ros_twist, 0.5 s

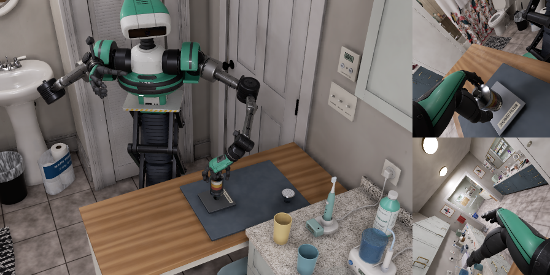R 526 -22 625, 43 90 0, 90 -43 -3, 96, tips 15 -12 123, 21 106 124, 4 106 125, -13 107 122, -28 104 102. L 474 350 143, -3 -1 -100, -14 99 -1, 68, tips 15 -5 124, 24 -88 126, 6 -88 125, -10 -41 61, -21 -39 56. Base. Camera 1957 417 1390, -82 -6 -57, -7 100 -1

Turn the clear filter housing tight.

right_twist: {linear: {x: 0.000, y: 0.000, z: 0.000}, angular: {x: 0.00, y: 0.00, z: 0.00}}
right_gripper: {position: 0.096}
right_thumb: {thumb_x: 0.000, thumb_y: 0.000, thumb_z: 0.000}
right_index: {index_x: 0.000, index_y: 0.000, index_z: 0.000}
right_middle: {middle_x: 0.000, middle_y: 0.000, middle_z: 0.000}
right_ring: {ring_x: 0.000, ring_y: 0.000, ring_z: 0.000}
right_little: {little_x: 0.000, little_y: 0.000, little_z: 0.000}
left_twist: {linear: {x: -0.002, y: 0.000, z: -0.002}, angular: {x: 0.05, y: 0.04, z: 1.71}}
left_gripper: {position: 0.068}
left_thumb: {thumb_x: 0.000, thumb_y: 0.000, thumb_z: 0.000}
left_index: {index_x: 0.000, index_y: 0.000, index_z: 0.000}
left_middle: {middle_x: 0.000, middle_y: 0.000, middle_z: 0.000}
left_ring: {ring_x: 0.000, ring_y: 0.000, ring_z: 0.007}
left_little: {little_x: -0.001, little_y: 0.000, little_z: 0.003}
cmd_vel: {linear: {x: 0.000, y: 0.000}, angular: {z: 0.000}}
